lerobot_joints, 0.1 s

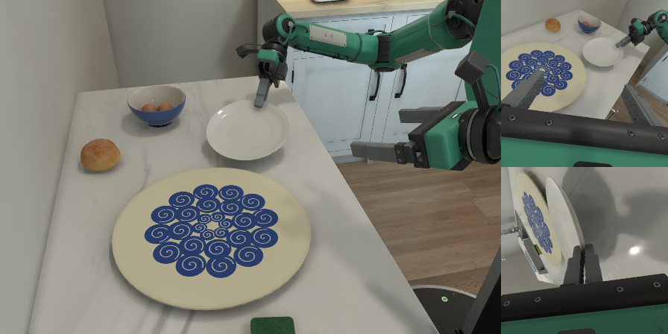R joints -1 56 11 112 -84 73 43, 518 -384 76, 40 67 -63, -30 -55 -78, 4. L joints 39 39 -19 144 -111 74 17, 445 91 275, 47 -79 -40, -85 -53 3, 110. Torso joints 666. Camera 746 587 619, -17 -79 -60, -98 21 0
{"right_j1.pos": -1.2, "right_j2.pos": 55.6, "right_j3.pos": 11.1, "right_j4.pos": 111.9, "right_j5.pos": -84.2, "right_j6.pos": 72.7, "right_j7.pos": 43.2, "right_grip.pos": 4, "left_j1.pos": 38.8, "left_j2.pos": 38.9, "left_j3.pos": -18.8, "left_j4.pos": 144.1, "left_j5.pos": -110.5, "left_j6.pos": 73.9, "left_j7.pos": 16.6, "left_grip.pos": 100, "t1.pos": 666.3}

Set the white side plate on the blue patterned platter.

{"right_j1.pos": 2.8, "right_j2.pos": 55.2, "right_j3.pos": 7.3, "right_j4.pos": 114.7, "right_j5.pos": -86.6, "right_j6.pos": 70.3, "right_j7.pos": 49.4, "right_grip.pos": 0, "left_j1.pos": 38.8, "left_j2.pos": 38.9, "left_j3.pos": -18.8, "left_j4.pos": 144.1, "left_j5.pos": -110.5, "left_j6.pos": 73.9, "left_j7.pos": 16.5, "left_grip.pos": 100, "t1.pos": 666.4}
